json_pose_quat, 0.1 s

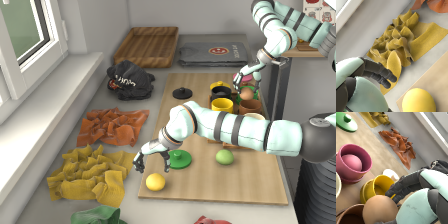R 463 -37 138, 1 1 -100, 100 2 1, 39, tips 12 13 104, 20 65 105, 5 65 106. L 745 318 80, 0 0 -100, -100 0 0, 56, tips 13 -5 104, 20 -74 106, 5 -74 105. Base. Camera 603 987 690, 12 -84 -53, -99 -11 -5
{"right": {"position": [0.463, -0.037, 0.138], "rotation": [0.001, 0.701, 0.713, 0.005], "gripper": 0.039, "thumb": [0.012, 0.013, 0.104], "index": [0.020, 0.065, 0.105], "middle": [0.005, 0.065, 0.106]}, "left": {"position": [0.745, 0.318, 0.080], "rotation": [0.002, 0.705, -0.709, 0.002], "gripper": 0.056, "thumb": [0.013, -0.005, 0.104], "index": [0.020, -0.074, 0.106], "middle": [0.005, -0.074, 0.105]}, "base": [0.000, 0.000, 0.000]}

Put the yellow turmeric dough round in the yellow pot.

{"right": {"position": [0.445, -0.040, 0.123], "rotation": [-0.002, 0.706, 0.708, 0.001], "gripper": 0.025, "thumb": [0.012, 0.021, 0.104], "index": [0.020, 0.063, 0.105], "middle": [0.005, 0.061, 0.105]}, "left": {"position": [0.746, 0.318, 0.078], "rotation": [-0.001, 0.706, -0.708, 0.003]}}
